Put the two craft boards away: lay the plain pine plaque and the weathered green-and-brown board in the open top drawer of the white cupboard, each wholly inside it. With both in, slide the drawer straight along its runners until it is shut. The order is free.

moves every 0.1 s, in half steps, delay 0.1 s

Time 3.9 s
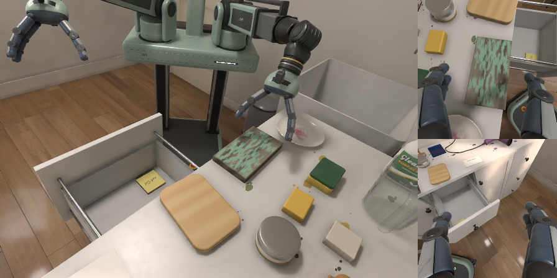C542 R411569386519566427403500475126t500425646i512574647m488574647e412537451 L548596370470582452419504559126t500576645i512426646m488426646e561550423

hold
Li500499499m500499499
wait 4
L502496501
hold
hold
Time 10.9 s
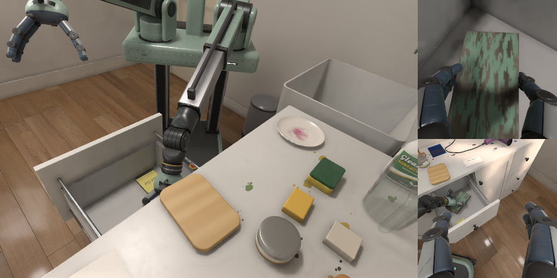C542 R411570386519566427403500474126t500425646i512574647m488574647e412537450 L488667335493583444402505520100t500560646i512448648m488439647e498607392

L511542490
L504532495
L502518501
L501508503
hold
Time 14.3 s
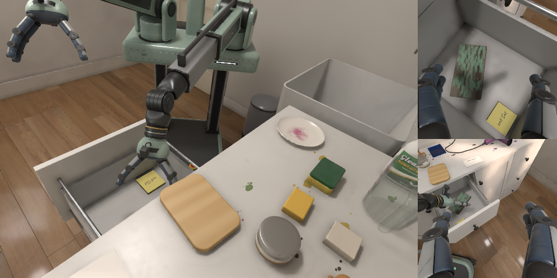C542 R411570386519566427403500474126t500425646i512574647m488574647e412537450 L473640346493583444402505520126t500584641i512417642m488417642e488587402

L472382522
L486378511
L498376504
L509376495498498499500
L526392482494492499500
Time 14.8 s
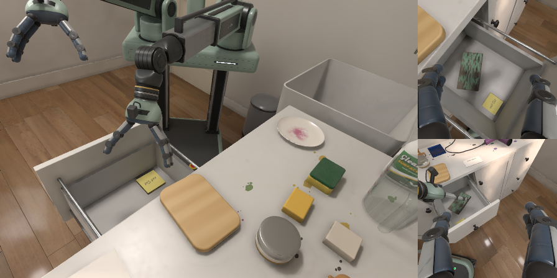C542 R411570386519566427403500474126t500425646i512574647m488574647e412537450 L469613350493583444402505520126t500584641i512417642m488417642e484565407

L554420461487482498500
L579452445481474498500
L595474434477470498500
L599488432476468500500
L600494430474468499500
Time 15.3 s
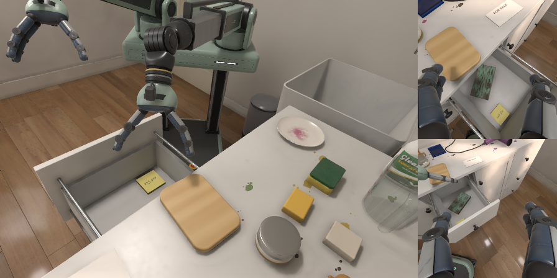C542 R411570386519566427403500474126t500425646i512574647m488574647e412537450 L484599339504576435400508503126t500584641i512417642m488417642e489554403

L597496431475468497500
L596496433477470498500
L584496440479474499500
L566496454483478499500
L542498471489486499500
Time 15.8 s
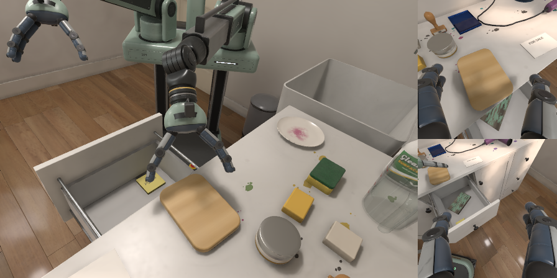C542 R411570386519566427403500474126t500425646i512574647m488574647e412537450 L505598324521563425403507479126t500584641i512417642m488417642e499559394

L522498486494492499500
hold
hold
hold
L501516494
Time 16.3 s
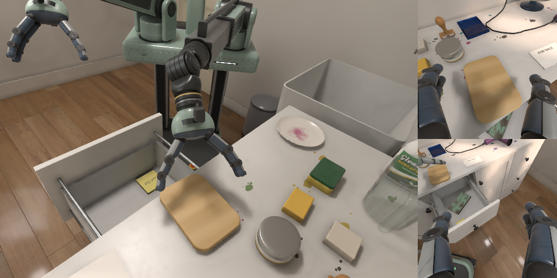C542 R411570386519566427403500474126t500425646i512574647m488574647e412537450 L509597321525560424404506474126t500584641i512417642m488417642e501561392

L503536488
L507552481
L506558478
L507556481
L505548485
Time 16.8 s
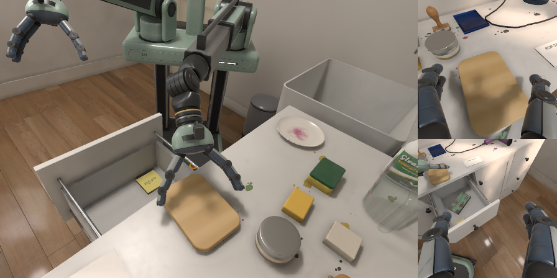C542 R411570386519566427403500474126t500425646i512574647m488574647e412537450 L510607318525560424404506474126t500584641i512417642m488417642e501568389

L504540491
L503532495
L502520496
hold
hold
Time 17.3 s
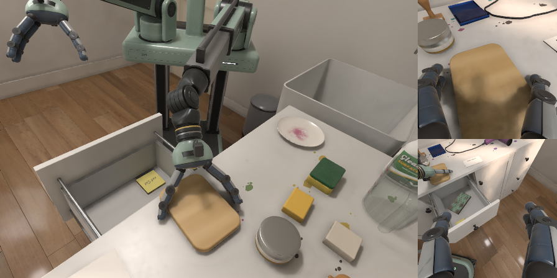C542 R411570386519566427403500474126t500425646i512574647m488574647e412537450 L510615316525560424404506474126t500584641i512417642m488417642e502576386

hold
L502498501500508500500
L502498501500516500500
L502498501500526500500
L502498501500532500500
L503500499500536500500
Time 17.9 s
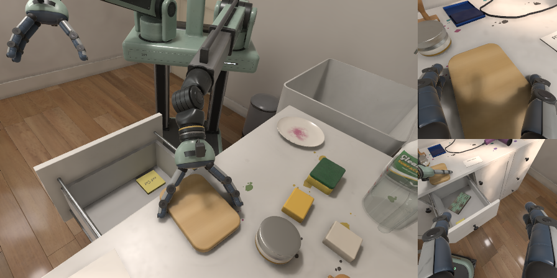C542 R411570386519566427403500474126t500425646i512574647m488574647e412537450 L510615316518560422402507482126t500584641i512417642m488417642e505576388

L504500500500536500500t500499500
L502500501500536500500
L504498502500538500500
L503498499500538500500
L504498500500538500500
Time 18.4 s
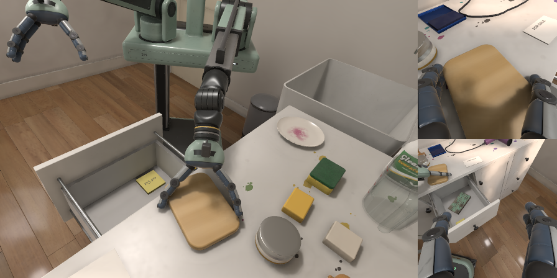C542 R411570386519566427403500474126t500425646i512574647m488574647e412537450 L510615316496560420401506509126t500583640i512417642m488417641e516576389

L503498499500538500500
L503498499500538500500m500502501
L503498499500538500500
L501498498500538500500
L503498499498536499500
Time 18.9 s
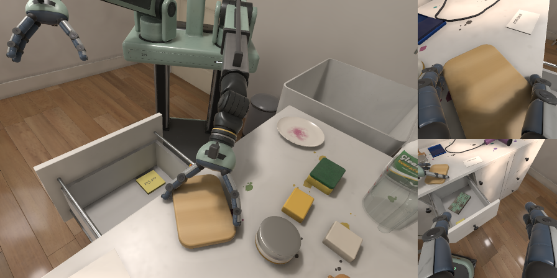C542 R411570386519566427403500474126t500425646i512574647m488574647e412537450 L510615316474560425407506537126t500583640i512417642m488417641e528576386

L501498498498534499500m500502501
L503498499500530500500t500500501
L500498500500524500500m500502501
hold
hold
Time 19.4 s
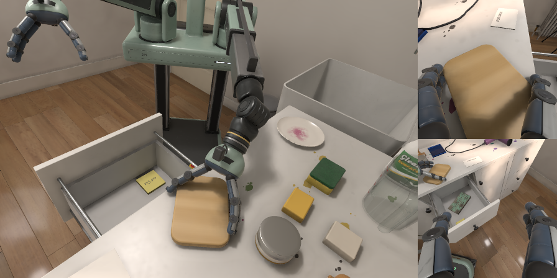C542 R411570386519566427403500474126t500425646i512574647m488574647e412537450 L510615315456560433419506559126t500584640i512417642m488417641e537576381

Lt500498500
Lm500503501
hold
L500500500500500500500
L500498500503492499500
L500498500505484498500t500499501i500503501
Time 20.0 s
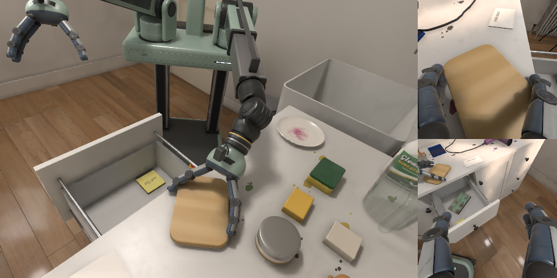C542 R411570386519566427403500474126t500425646i512574647m488574647e412537450 L510615315455560434420506560126t500583640i512417642m488418642e537576381

L499496502509472495500t500495503i500506503m500504502
L501496503510464494500t500491504i500509504m500507503
L501494503510458494500t500502499i500498499m500498499
L502496501512458494500
L500496500513458495500
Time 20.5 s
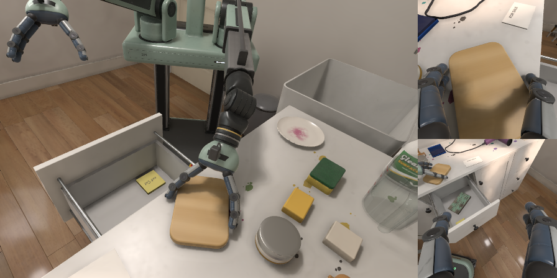C542 R411570386519566427403500475126t500425646i512574647m488574647e412537450 L510615316474566430408506539126t500579643i512422644m488422643e529573383

L501496498513456495500
L500496500512456497500
L502498501512460499500
L500498500512466499500
L501498498509474500500
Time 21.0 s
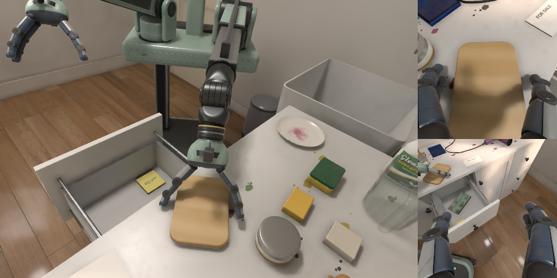C542 R411570386519566427403500475126t500425646i512574647m488574647e412537450 L511615316496573432401505511126t500583641i512418642m488418642e517569382

L500498500
hold
L502498501501498498500
hold
hold
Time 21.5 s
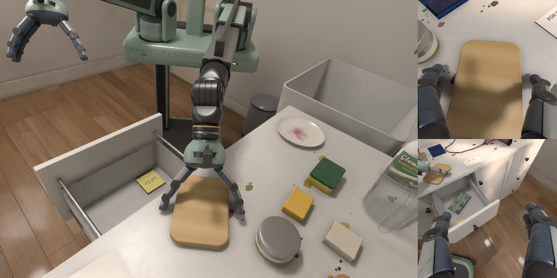C542 R411570386519566427403500475126t500425646i512574647m488574647e412537450 L511615316505576435400506500126t500583641i512418642m488418642e513568380

hold
Lt500493504i500505503m500504503
Lt500487505i500511505m500510505
hold
Lt500492502i500510503m500511503
Li500514501m500513501
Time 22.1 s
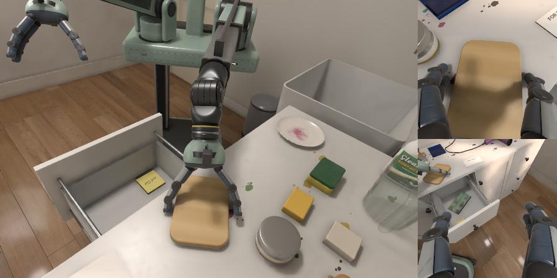C542 R411570386519566427403500475126t500425646i512574647m488574647e412537450 L511615316505576435400506500126t500573645i512426646m488425645e512568380

Li500513500m500513500
Lt500502500i500500501m500500501
Lt500494503i500504503m500506503
Lt500480506i500513504m500515504
Lt500473506i500522503m500524503
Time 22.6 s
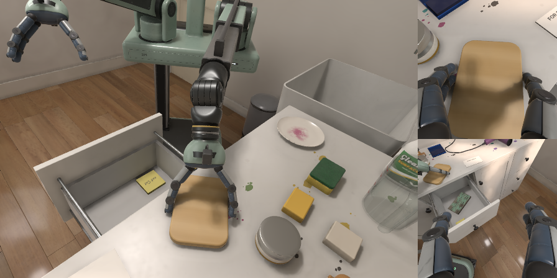C542 R411570386519566427403500475126t500425646i512574647m488574647e412537450 L511615316505576435400506500119t500571646i512436648m488435648e513568380

L502496501
L502476501t500470504i500516499m500531501
L499452502500500500500
L485426508500506500500
L466422519500512500500
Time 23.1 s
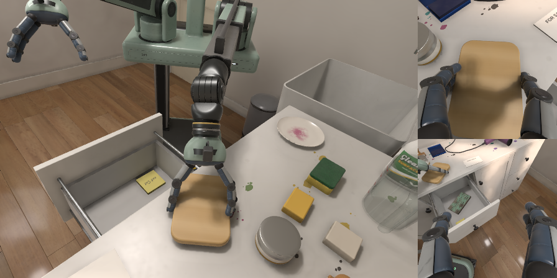C542 R411570386519566427403500474126t500425646i512574647m488574647e412537450 L511611316505576435400506500110t500567648i512445649m488436647e513565380

L438442537500524500500
L414472550500532500500
L399494558500536500500
L397504559500538500500
L396508561499540502500
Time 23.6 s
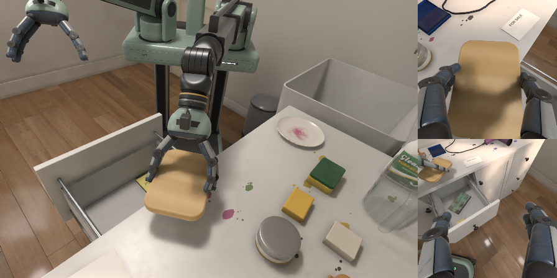C542 R411570386519566427403500474126t500425646i512574647m488574647e412537450 L497601324493576435402506518110t500567648i512445649m488436647e506556388

L398508560499540502500
L398508560500540500500
L397506559502538501500
L399506558502538501500
L405506555500536500500t500472503i500518500m500532501
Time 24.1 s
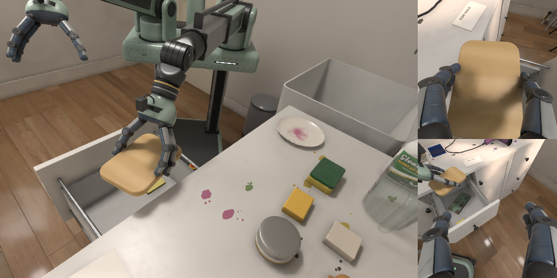C542 R411570386519566427403500474126t500425646i512574647m488574647e412537450 L475603337476576439411507544110t500567648i512445649m488436647e496558398

L424504544500530500500
L444502533500522500500
L469500519
L487500509
L497498501501502503500
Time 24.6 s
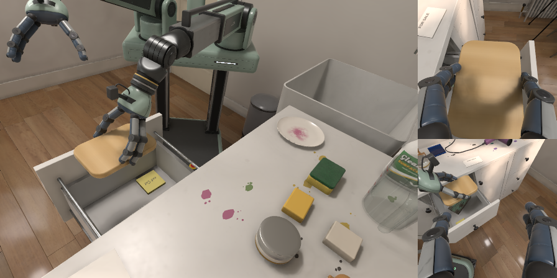C542 R411570386519566427403500474126t500425646i512574647m488574647e412537450 L456604347462576447423507564110t500568647i512446649m488437647e489559403

hold
hold
hold
R506520501500496500500t500505500i500494500m500494500 L502522501
R513546502498490499500t500512500i500488500m500488500 L502550501
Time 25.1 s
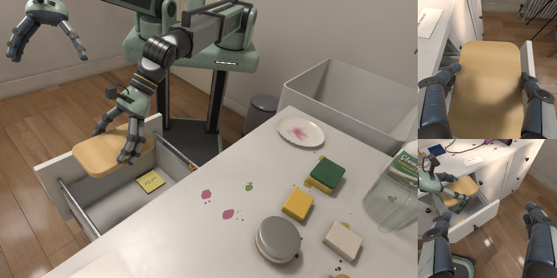C542 R411570386519566427403500475126t500425646i512574647m488574647e412537450 L455605347461576448424506565110t500568647i512446649m488437647e489559403

R521576503496482498500i500489500m500489500 L502580501
R525594503496478498500t500510499i500490499m500490499 L501596498500502500500
R528608502497476496500t500507500i500489500m500489500 L501606498
R528612502497474496500t500506500i500489500m500489500 L499608497500502500500
R530614503495474497500t500506500i500488500m500488500 L497606496
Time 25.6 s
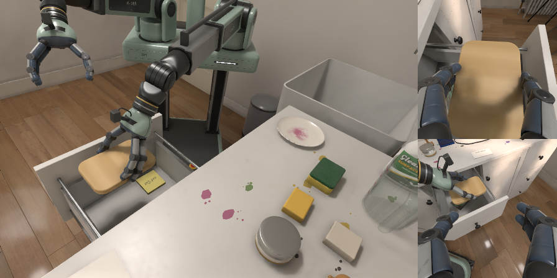C542 R416586386529564429407500462100t500440646i512557647m488557647e411551450 L455622347460576448425505565110t500568647i512446649m488437647e489574402

R530614503495474497500t500506500i500489500m500489500 L495602496
R530614503496474498500t500507500i500489500m500489500 L495600496
R530614503496474498500t500508500i500488500m500488500 L496600494
R530614503496474498500t500509500i500488500m500488500 L494600493
R529612505497474496500t500509500i500488500m500488500 L494598493
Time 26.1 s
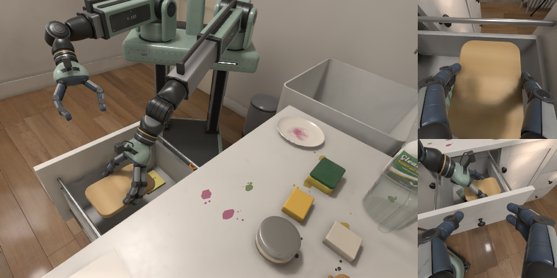C542 R423613387545561434417500444074t500450646i512540647m488540647e408573448 L454646346460576448425506566110t500568647i512446649m488437647e488594400

R529608505497476496500t500509500i500488500m500488500 L494592495
R527602504496478498500t500509500i500488500m500488500 L495584496
R523584502498480499500t500512500i500487500m500487500 L498572499
R517560501498486499500t500512500i500494500m500494500 L500562500
R510534502500492500500t500512500i500494500m500494500 L502548501t500472504
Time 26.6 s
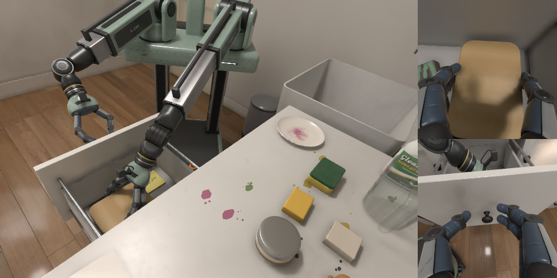C542 R429637387557558442429500430042t500464646i512523647m488523647e406594443 L453667345460576448425505566110t500568647i512446649m488437647e486612398

Rt500513500i500496500m500496500 L502536501
Rt500504499i500498499m500498499 L502520501
Rt500508498i500492498m500492498
Rt500505500i500499500m500499500
Rt500509497i500494498m500494498
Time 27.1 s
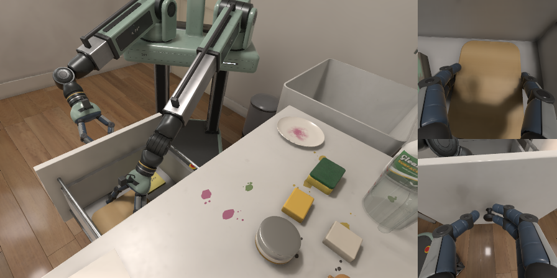C542 R430642388560557444431500427021t500478645i512516646m488516646e406598442 L453675345460576448425505566110t500568647i512446649m488437647e486619398

Rt500517493i500488495m500488495
Rt500500501i500502501m500502501
hold
R501496498
Ri500504501m500504501
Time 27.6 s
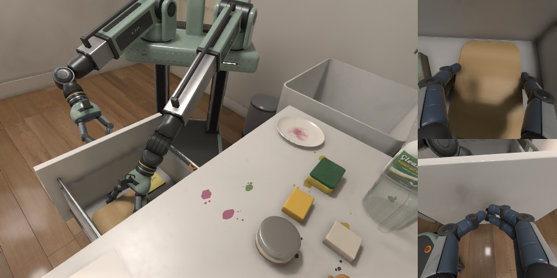C542 R430642388559557444431500427009t500486644i512512646m488512646e406598442 L453675345460576448425505566110t500568647i512446649m488437647e486619398

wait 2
Lt500481504i500513500m500524502
Lt500493502i500504501m500508502
Lt500501500i500499500m500499500
Lt500503500i500496500m500497500
Lt500504499i500494500m500496500
Lt500510497i500480498m500489499
Lt500507497i500477496
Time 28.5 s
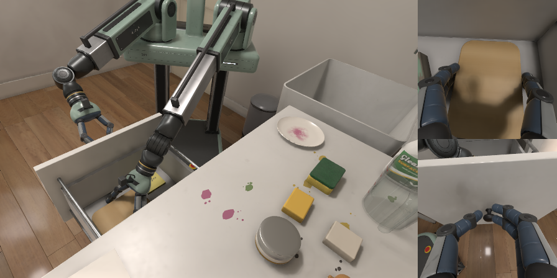C542 R430641387559557444431500427016t500483646i512516647m488516647e406597442 L453675345460576448425506566119t500573646i512441649m488432647e486619398

Lt500503499i500481495m500494499
Lt500499500i500495498
Li500502500
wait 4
L500494500
L500474500
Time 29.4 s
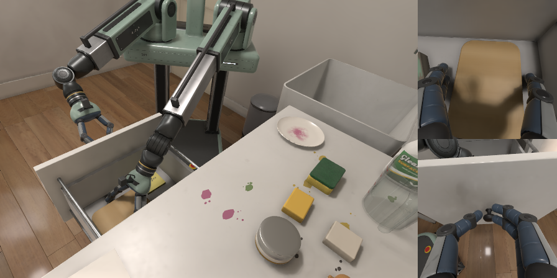C542 R430641387559558444431500427016t500483646i512516647m488516647e406597442 L453675345460576448425506566126t500577644i512424646m488424646e486619398

L500450500
L502424501
L505406504
L508388506
L509374509
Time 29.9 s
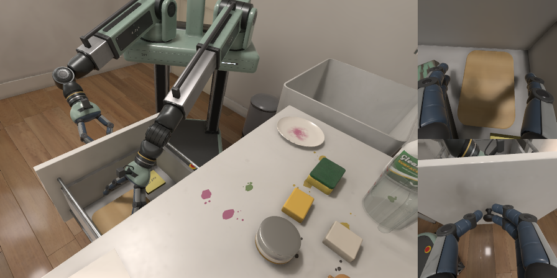C542 R430641387560557444431500427016t500483646i512516647m488516647e406597442 L453663345460576448425506566126t500577644i512424646m488424646e486609398

L509368509
L509366509
L507366508
L506364505
L503364504
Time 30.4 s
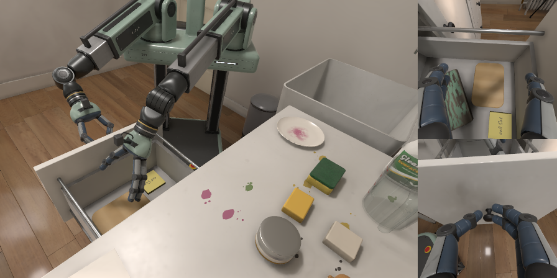C542 R430641387560557444431500427016t500483646i512516647m488516647e406597442 L455634347460576448425506566126t500577644i512424646m488424646e488584401

L504366502
L512368503498498499500
L526372510497494501500
L553388523496486503500
L578406532496480505500
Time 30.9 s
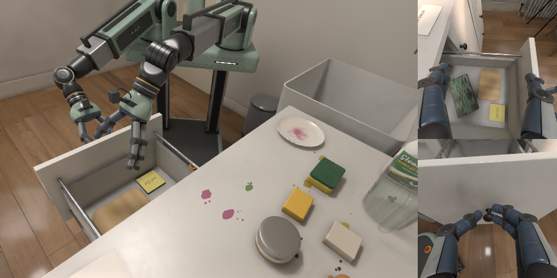C542 R430641387560557444431500427016t500483646i512516647m488516647e406597442 L457604348461575447424506565126t500577644i512424646m488424646e490559403

L596420541493476506500
L602426542493474506500
L605428545493474506500
L606430543493472506500
L606430543493472506500
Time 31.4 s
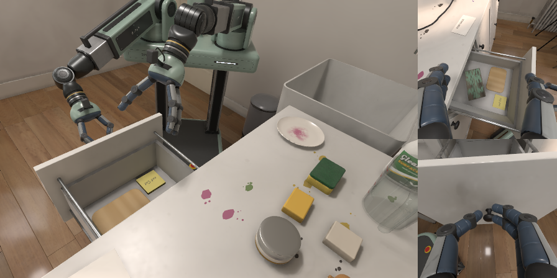C542 R430641387560557444431500427016t500483646i512516647m488516647e406597442 L478585356469571437413505550126t500577644i512424646m488424646e504546418

L604432543494472504500
L604430543494472504500
L604430543493472506500
L606430543493472506500
L604430543493472506500
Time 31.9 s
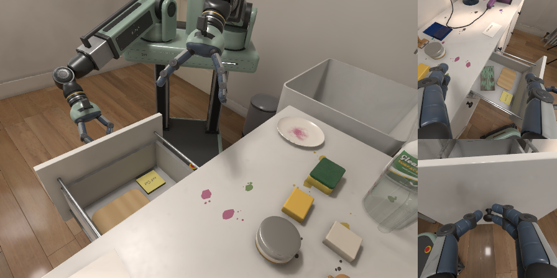C542 R430641387560557444431500427016t500483646i512516647m488516647e406597442 L502569366480566428404504529126t500577644i512424646m488424646e519536433

L602432542496474505500
L597436539496474505500
L580446531496478505500
L560460524495484502500
L535476514
